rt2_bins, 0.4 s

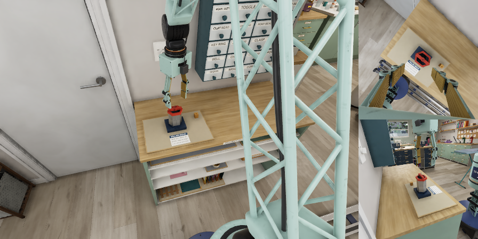R 709 39 251, 0 0 -100, 52 -85 0, 98. Camera 58 190 793, 67 -17 -72, -25 -97 0

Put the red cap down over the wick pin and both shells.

1 128 128 128 128 128 128 113
